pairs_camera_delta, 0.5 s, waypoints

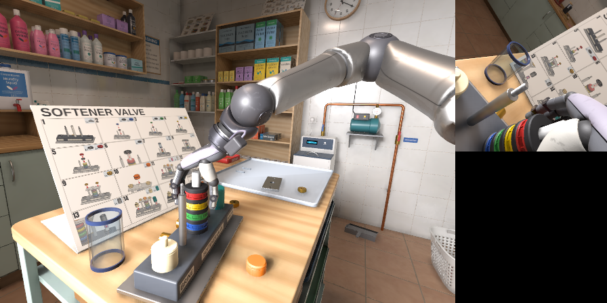R -60 92 415, -2 98 20, -95 -8 30, 54, tips 13 6 105, 18 73 106, 3 73 106, -11 72 102. Base. Camera 271, 3 -98 -19

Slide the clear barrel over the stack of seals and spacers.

position x=-1 y=-23 z=-5 grip=+8 thumb thumb_x=+0 thumb_y=-5 thumb_z=+0 index index_x=+0 index_y=+5 index_z=+0 middle middle_x=+0 middle_y=+6 middle_z=+0 ring ring_x=+0 ring_y=+7 ring_z=+0
